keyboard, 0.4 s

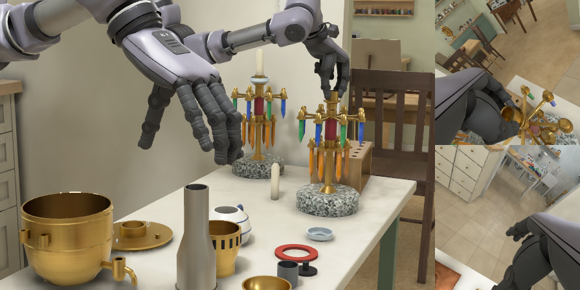R -33 173 772, 0 100 0, 88 0 -47, 96, tips 15 -12 123, 26 105 124, 5 106 125, -16 106 122, -40 102 103. L 271 223 1568, 0 100 0, -73 0 -68, 21, tips 15 -28 124, 22 -64 125, 5 -64 125, -11 -40 63, -27 -38 57. Base. Camera 506, 0 22 98, 100 -1 0

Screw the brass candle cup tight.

L> i1 e45 x15 ring 0 0 -4 little 0 -1 -3
